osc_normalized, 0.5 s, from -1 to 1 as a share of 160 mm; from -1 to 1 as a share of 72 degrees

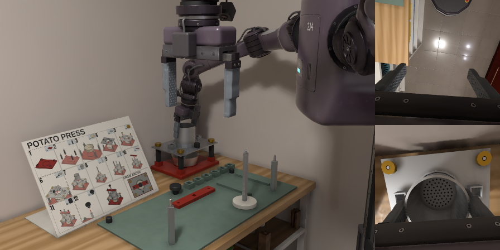R 438 -689 154, 16 -13 -98, -66 -75 0, 88. L 377 277 483, 0 0 -100, -78 62 0, 110. Base. Camera 377 899 615, 3 -97 -26, -100 -3 -1

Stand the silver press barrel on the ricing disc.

[-0.005, 0.001, 0.000, 0.000, 0.000, 0.000, -1.00, 0.001, -0.002, 0.000, 0.000, 0.000, 0.000, -1.00, 0.000, 0.000, 0.000]
